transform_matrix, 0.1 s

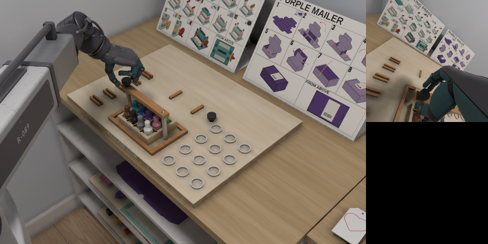R 482 527 148, 1 0 -100, 100 2 1, 34, tips 15 22 122, 24 72 123, 6 72 123, -8 30 72, -18 31 66. Base. Camera 232 -449 868, 30 68 -67, 91 -42 -3
matrix: -0.016 1.000 0.005 0.482 1.000 0.016 0.001 0.527 0.001 0.005 -1.000 0.148; gripper: 0.034; thumb: 0.015 0.022 0.122; index: 0.024 0.072 0.123; middle: 0.006 0.072 0.123; ring: -0.008 0.030 0.072; little: -0.018 0.031 0.066
base: 0.000 0.000 0.000

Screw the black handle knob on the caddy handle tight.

matrix: -0.470 0.883 0.011 0.483 0.883 0.469 0.012 0.526 0.006 0.016 -1.000 0.148; gripper: 0.035; index: 0.024 0.071 0.123; ring: -0.009 0.031 0.075; little: -0.017 0.032 0.069
